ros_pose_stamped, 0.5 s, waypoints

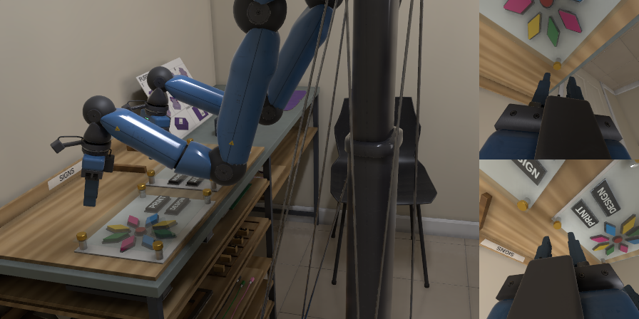R 534 46 980, 20 11 -97, -88 46 -13, 35. L 486 371 980, 22 9 -97, -55 83 -5, 35. Base. Camera -429 1335 1533, 43 -83 -35, -90 -44 -5
right_pose: {position: {x: 0.5345, y: 0.0457, z: 0.9796}, orientation: {x: -0.519, y: 0.847, z: -0.004, w: 0.117}}
right_gripper: {position: 0.0350}
left_pose: {position: {x: 0.4863, y: 0.3713, z: 0.9802}, orientation: {x: -0.291, y: 0.949, z: 0.011, w: 0.118}}
left_gripper: {position: 0.0351}
base: {forward: 0.0000, left: 0.0000, turn_left: 0.000}

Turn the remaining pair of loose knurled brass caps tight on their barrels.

right_pose: {position: {x: 0.5189, y: 0.0371, z: 1.0126}, orientation: {x: -0.515, y: 0.840, z: -0.004, w: 0.173}}
left_pose: {position: {x: 0.4686, y: 0.3643, z: 1.0126}, orientation: {x: -0.288, y: 0.942, z: 0.014, w: 0.174}}
base: {forward: 0.0000, left: 0.0001, turn_left: 0.000}
